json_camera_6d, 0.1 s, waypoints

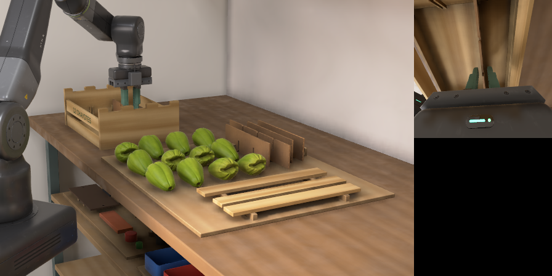R -213 -78 1931, -1 96 27, 88 -12 47, 20. Camera 505, 1 -96 -27
{"arm": {"position": [-0.213, -0.078, 1.931], "rotation": [-0.482, -0.238, 0.843, 0.876, -0.123, 0.466], "gripper": 0.020}}

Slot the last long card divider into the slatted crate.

{"arm": {"position": [-0.199, -0.139, 1.903], "rotation": [-0.481, -0.241, 0.843, 0.877, -0.123, 0.465], "gripper": 0.020}}
